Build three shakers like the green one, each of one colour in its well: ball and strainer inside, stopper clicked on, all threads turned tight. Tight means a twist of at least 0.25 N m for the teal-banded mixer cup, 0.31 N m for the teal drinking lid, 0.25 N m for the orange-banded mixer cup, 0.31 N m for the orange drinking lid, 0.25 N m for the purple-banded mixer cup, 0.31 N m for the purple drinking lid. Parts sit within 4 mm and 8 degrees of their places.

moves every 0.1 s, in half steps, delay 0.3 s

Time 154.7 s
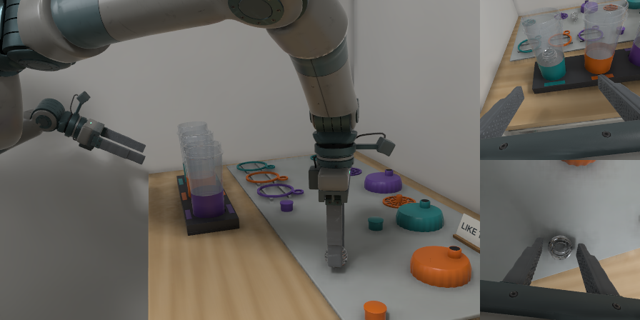C515 R540599439500600500472500404058e509481378 L432574561585550515518500402128e294565558

R497494500
R498480503
R494458511e491500488
R484434543
R471416579
R457412614
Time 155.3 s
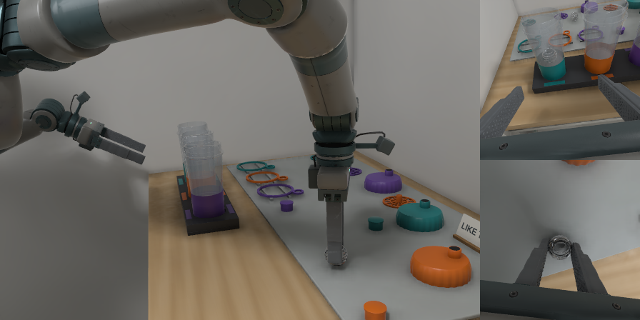C515 R540598439500600500472500404039e509481378 L432574561585550515518500402128e294565558

R447414631
R440418639
R435422639
R428424639
R423426638
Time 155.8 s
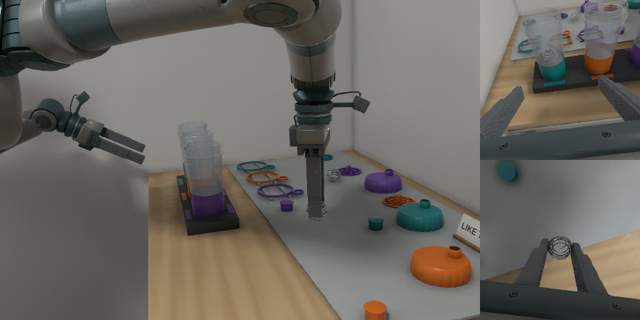C515 R533580462500600500472500404039e514483384 L432574561585550515518500402128e294565558

R416430637
R411432634
R407434633
R402436629e537526655
R395440626e528514663
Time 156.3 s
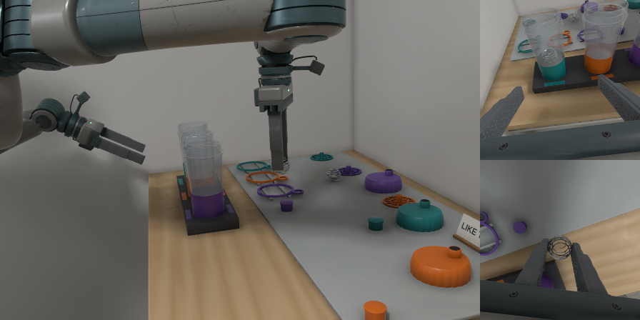C515 R517565491500600500472500404039e525490407 L432574561585550515518500402128e294565558

R390442622e515508673
R384444620e504504678
R379450616e491502681
R377458609e479498676
R380470602e470498666
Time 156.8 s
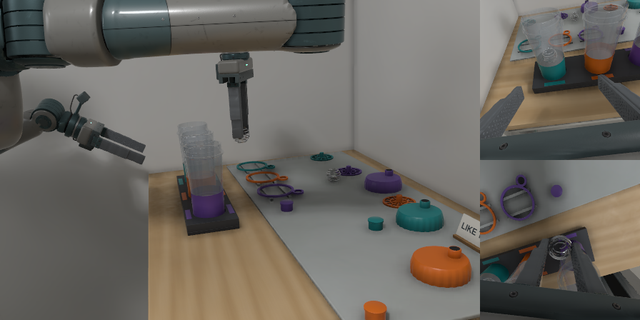C515 R499554516500600499472499404039e530493434 L432574561585550515518500402128e294565558

R401488578
R430502552
R460508525
R483506509
hold
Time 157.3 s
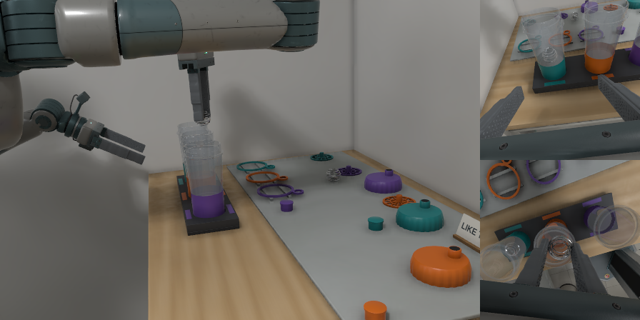C515 R476548537500600499472499404039e527493469 L432574561585550515518500402128e294565558

hold
hold
R496514499
R496534499
R496562499
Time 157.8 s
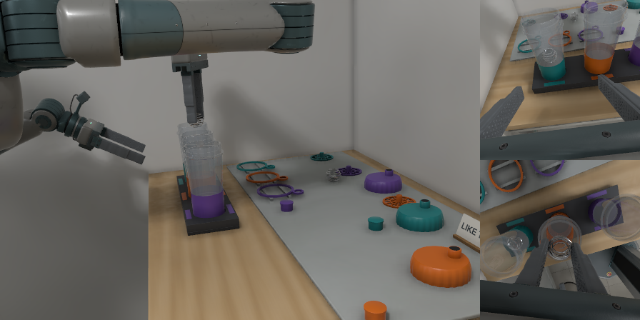C515 R473549539500600500472500404039e525494474 L432574561585550515518500402128e294565558

R496582499
R497582498
R497568498
R497540498
R497518498501500498510
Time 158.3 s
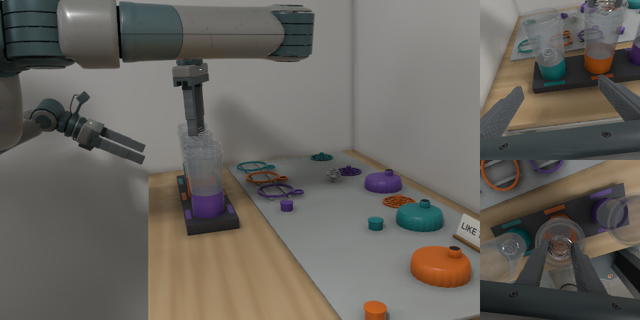C515 R473560540500600499472499404039e525498474 L432574561585550515518500402128e294565558

R498504499501500498505
hold
hold
R498494499
R497480498
